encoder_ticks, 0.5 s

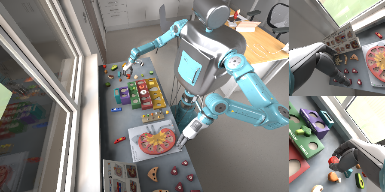R joints 3 45 -5 103 36 -59 14, 450 -396 111, -1 -1 -100, 100 1 -1, 26, tips 16 24 125, 25 63 126, 7 66 125. L joints 54 77 -36 118 61 -84 49, 458 406 374, 0 0 -100, -96 -26 0, 96, tips 15 12 123, 21 -106 124, 4 -106 125. Torso joints 400. Base. Camera 731 551 1032, -25 -56 -79, -89 46 -4
2086,2560,1988,3215,2458,1376,2210,26,16,24,125,25,63,126,7,66,125,2667,2920,1644,3388,2746,1094,2608,96,15,12,123,21,-106,124,4,-106,125,400,0,0,2048

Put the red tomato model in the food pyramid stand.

2151,2446,1887,3251,2306,1300,2300,11,17,35,122,23,57,124,6,62,124,2667,2920,1644,3389,2746,1094,2609,96,15,12,123,21,-106,124,4,-106,125,400,0,0,2048
